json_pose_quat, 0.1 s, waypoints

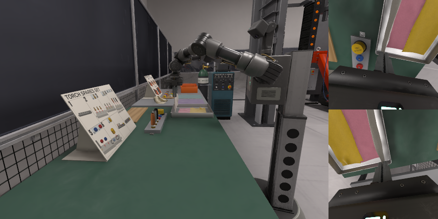R 670 -101 154, 0 0 -100, 97 23 0, 2. L 623 90 154, 0 0 -100, -97 -23 0, 2. Base. Camera 237 1310 349, 35 -91 -23, -93 -35 -3
{"right": {"position": [0.670, -0.101, 0.154], "rotation": [0.000, 0.619, 0.785, 0.001], "gripper": 0.002}, "left": {"position": [0.623, 0.090, 0.154], "rotation": [0.001, 0.786, -0.619, -0.001], "gripper": 0.002}, "base": [0.000, 0.000, 0.000]}

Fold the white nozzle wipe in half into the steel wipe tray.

{"right": {"position": [0.671, -0.102, 0.154], "rotation": [0.000, 0.619, 0.785, 0.000], "gripper": 0.000}, "left": {"position": [0.624, 0.090, 0.155], "rotation": [-0.001, 0.789, -0.614, 0.000], "gripper": 0.000}}
